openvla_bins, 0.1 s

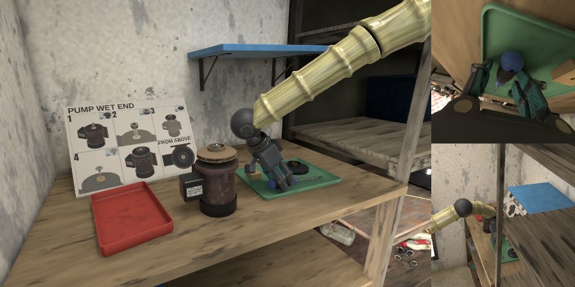R 207 112 732, 54 72 44, -36 -27 89, 50. Camera 365, -3 -95 -30

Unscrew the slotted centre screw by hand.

128 118 125 128 128 128 114
